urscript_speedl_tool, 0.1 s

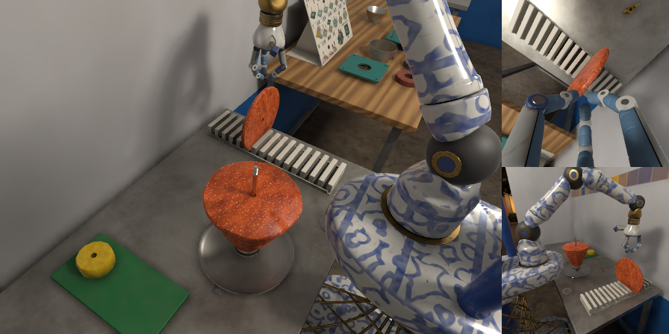R 75 482 857, 0 100 -1, -92 1 40, 14, tips 0 -19 145, 11 6 143, -11 6 144. Base. Camera 767, 5 71 70, 100 -7 0

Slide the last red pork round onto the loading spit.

speedl(in_tool([-0.033, 0.013, 0.066, -0.01, -0.01, 0.43]), a=5)
rq_move(210)
set_thumb([0.000, -0.023, 0.014])
set_index([0.050, 0.030, 0.022])
set_middle([-0.049, 0.025, 0.019])
set_base([0.000, 0.000, 0.00])
